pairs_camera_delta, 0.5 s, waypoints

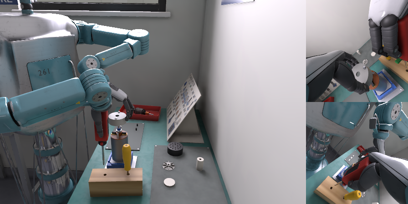R -171 90 734, -1 90 43, -5 -43 90, 36, tips 16 20 124, 24 71 125, 7 71 125. L -138 58 860, -2 93 38, -100 -4 4, 64, tips 15 -4 125, 24 -82 125, 6 -83 125. Base. Camera 619, 1 -93 -38

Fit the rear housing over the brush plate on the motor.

R: position x=+0 y=+0 z=+0 grip=-14 thumb thumb_x=+3 thumb_y=+32 thumb_z=-10 index index_x=-1 index_y=-12 index_z=-3 middle middle_x=-1 middle_y=-14 middle_z=-5 | L: position x=+3 y=+19 z=+3 rotation rx=+3.6 ry=+0.1 rz=-0.1 grip=-14 thumb thumb_x=+0 thumb_y=-13 thumb_z=+0 index index_x=+0 index_y=+7 index_z=+0 middle middle_x=+0 middle_y=+7 middle_z=-1 | base forward=+0 left=+0 turn_left=+0.0
